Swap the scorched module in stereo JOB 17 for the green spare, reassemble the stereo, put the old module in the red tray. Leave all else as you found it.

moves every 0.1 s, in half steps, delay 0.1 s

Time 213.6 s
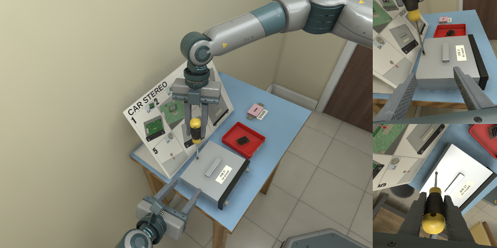C550 R497657368495597475598500478032e582583408 L489681337542547578588500452070e515662220

hold
hold
R504496499
R504486499
R502478500500474500500
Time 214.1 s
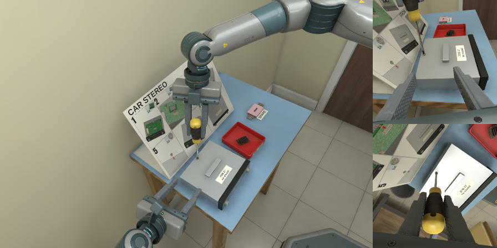C550 R497657368494597475598500478032e583583409 L489681337542547578588500452070e515662220

R502472500500436500500
R500474500500400500500
R502484498500378500500
R502490498500368500500
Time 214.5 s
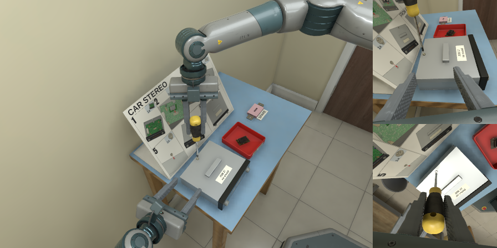C550 R497654368503597475599500512032e577584402 L489681337542547578588500452070e515662220

R504494497500360500500
R504496497500358500500
R504494497500354500500
R504496497500352502500
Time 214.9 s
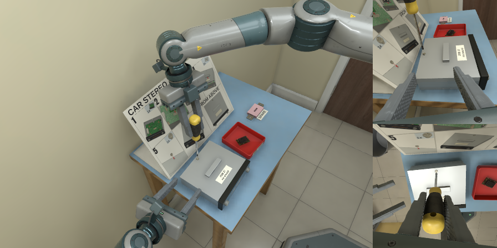C550 R496653367520597484565500576032e568585387 L489681337542547578588500452070e515662220

R506496497500348502500
R506496497500344500500
R506494499500342500500
R506496497500340500500
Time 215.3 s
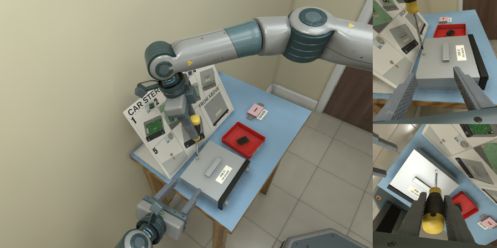C550 R497653367524597503488500599032e565584380 L489681337542547578588500452070e515662220

R506496499500340500500
R506496499500340498500
R506494499500342498500
R506496499500342498500
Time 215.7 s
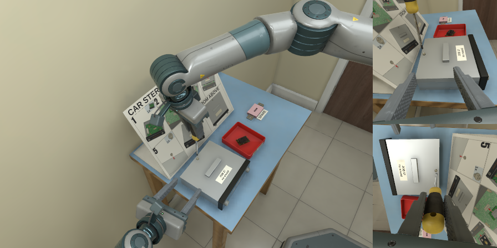C550 R497653367513597521416499554032e568580386 L489681337542547578588500452070e515662220

R506496499498342498500
R506496501498340498500e549504578
R506496501498342500500
R506496501500344500500
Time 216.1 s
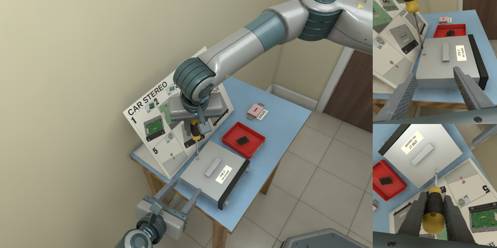C550 R497652367493597523404500471032e575578398 L489681337542547578588500452070e515662220

R506496501500348500500
R504496501500354500500
R504496501500370500500
R504496501500410502500
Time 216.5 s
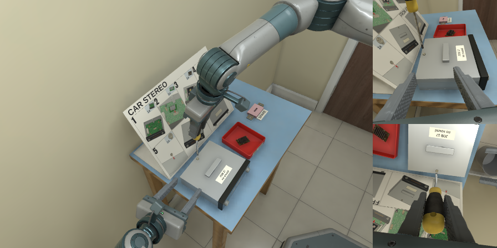C550 R497652367478597510455500410032e583581409 L489681337542547578588500452070e515662220

hold
hold
hold
hold
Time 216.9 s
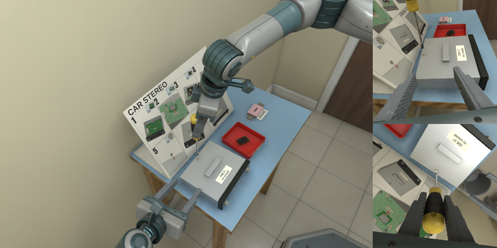C550 R498652367475597503484499401032e586582412 L489681337542547578588500452070e515662220

R502498502500498500500
hold
hold
hold
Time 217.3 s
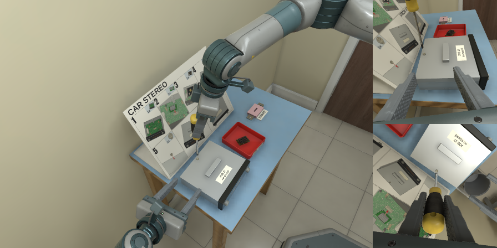C550 R497652367475597503485499401032e586582412 L489681337542547578588500452070e515662220

R504508499
R504518497500500502500
R504524497
R502522500
R504518499
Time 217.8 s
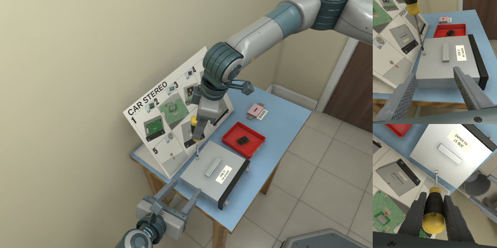C550 R497655367475597503485499401032e586584412 L489681337542547578588500452070e515662220

R504514499500508500500
R504508499502542500500
R502504500502580500500
R502502500500614500500
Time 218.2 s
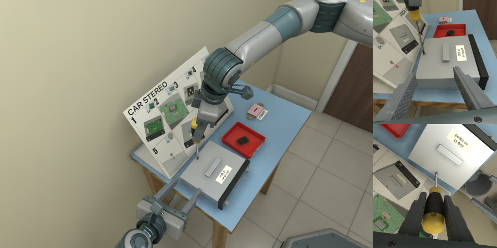C550 R498657367475597506474500403032e584584410 L489681337542547578588500452070e515662220

R502502500500634500500
R502502500500642500500
R502502500502646502500
R502502500502648502500
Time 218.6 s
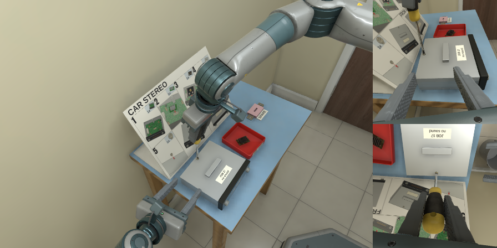C550 R497657367488597522413500451032e576583400 L489681337542547578588500453070e515662220

R504502501502648502500
R504502501502648502500
R504502501502648502500
R504502501502650500500
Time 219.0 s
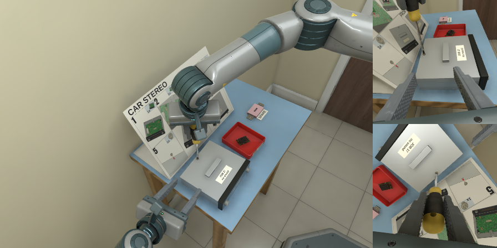C550 R497657367507597524404500529032e568585388 L489681337542547578588500452070e515662220

R504502501502650500500
R504502501502648500500
R504502501502648500500
R504502501502648500500
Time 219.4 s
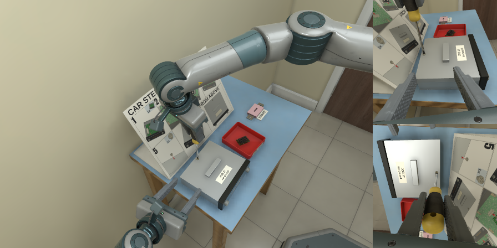C550 R497657367522597514446500584033e564588380 L489681337542547578588500452070e515662220

R504502501500648500500
R504502501500648500500
R504502501500648500500
R504502501500648500500
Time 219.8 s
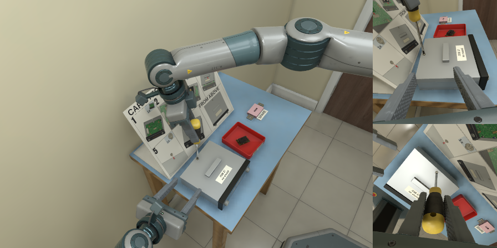C550 R497657367525597494523500597033e566591383 L489681337542547578588500452070e515662220

R504502501500644500500e543502581 Le497500506
R504502501500642500500
R504502501500640500500
R506502501500616500500
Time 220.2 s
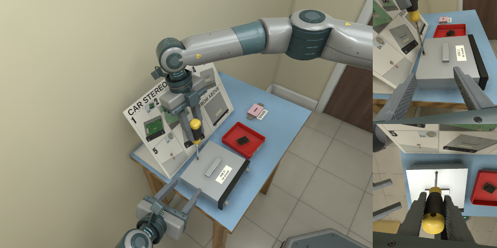C550 R497657367514597479584500554033e573590397 L489681337542547578588500452070e515662220

R504502501498576500500
hold
hold
R504502499500508498500
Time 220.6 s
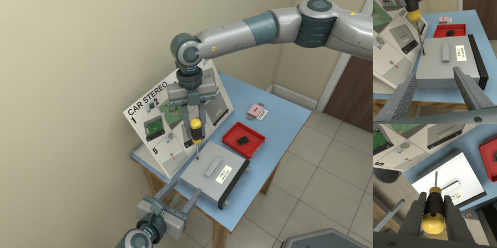C550 R497657367504597475599500516032e578590403 L489681337542547578588500452070e515662220

hold
hold
hold
R504502499500528500500
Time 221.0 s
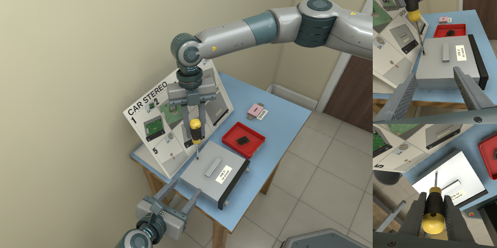C550 R497657367504597475599500514032e578590404 L489681337542547578588500452070e515662220

R504502499500554500500
R506502501500576500500
R506502501498580500500
R504502501498562500500
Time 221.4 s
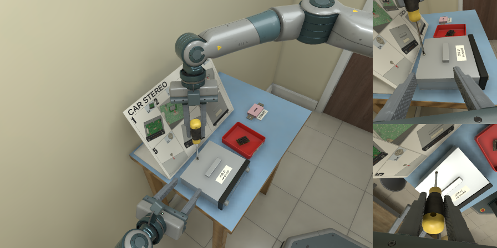C550 R497657367497597475599500488032e582589409 L489681337542547578588500452070e515662220

hold
hold
R502502500500510498500
hold
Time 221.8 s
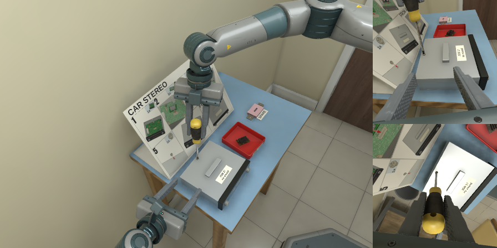C550 R497657367492597476595500469032e584588411 L489681337542547578588500452070e515662220

hold
hold
R504500499500494500500
R504494499500484500500
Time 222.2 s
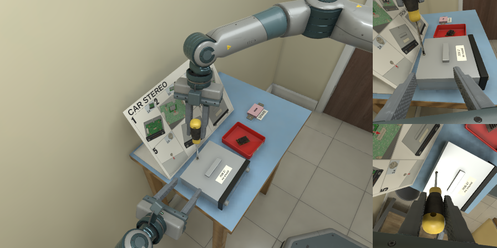C550 R497657367492597476595500468032e584588410 L489681337542547578588500452070e515662220

R504482499500484500500
R506464503498486500500
R522444513495482511500
R544436528489472524500
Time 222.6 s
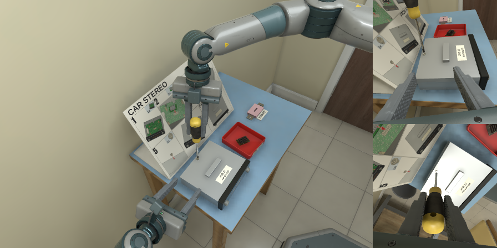C550 R498653368493596475597501476032e584587411 L489681337542547578588500452070e515662220

R571452547483456541500
R593476562481446553500
R605500570482440563500
R611514574487440568500
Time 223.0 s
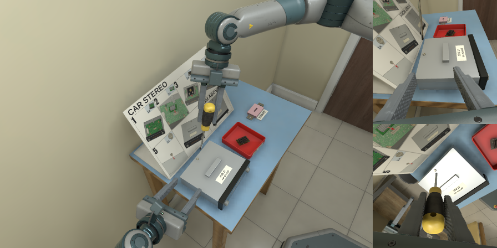C550 R509648376478590463597524501032e605592429 L489681337542547578588500452070e515662220

R611522576492442572500e704592587
R613528575496446575500e703592565
R611532576502450574500
R612534578506456576500
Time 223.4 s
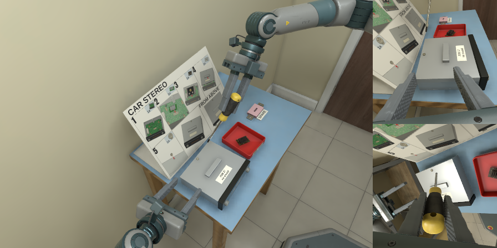C550 R526653388458575449576560526032e638606442 L489681337542547578588500452070e515662220

R609536576510464575500
R608536578514470575500
R605536576520476574500
R603534577524482571500
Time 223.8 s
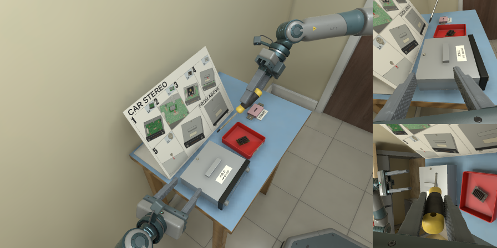C550 R543659401440557444540582541032e668617442 L489681337542547578588500452070e515662220

R601534575527488567500
R597532575529494563500
R591532574530500556500
R583530573531506552500
